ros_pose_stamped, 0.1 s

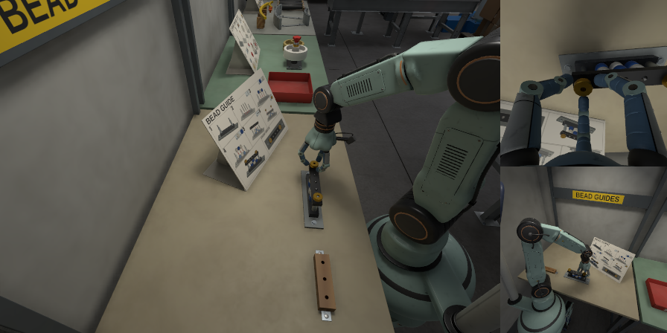R 187 -243 105, 0 0 -100, 61 79 0, 36, tips 0 -26 147, 23 13 146, -22 13 146. Base. Camera 381 372 703, 3 -70 -71, -100 -4 -1
pose: {position: {x: 0.1872, y: -0.2425, z: 0.1049}, orientation: {x: 0.325, y: 0.946, z: -0.001, w: 0.000}}
gripper: {position: 0.0363}
thumb: {thumb_x: 0.0000, thumb_y: -0.0264, thumb_z: 0.1469}
index: {index_x: 0.0228, index_y: 0.0132, index_z: 0.1462}
middle: {middle_x: -0.0222, middle_y: 0.0130, middle_z: 0.1464}
base: {forward: 0.0000, left: 0.0000, turn_left: 0.000}

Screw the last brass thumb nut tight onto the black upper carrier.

pose: {position: {x: 0.1874, y: -0.2425, z: 0.1049}, orientation: {x: 0.086, y: 0.996, z: -0.001, w: 0.000}}
gripper: {position: 0.0366}
thumb: {thumb_x: 0.0000, thumb_y: -0.0263, thumb_z: 0.1467}
index: {index_x: 0.0228, index_y: 0.0132, index_z: 0.1467}
middle: {middle_x: -0.0229, middle_y: 0.0128, middle_z: 0.1460}
base: {forward: -0.0001, left: 0.0001, turn_left: 0.000}
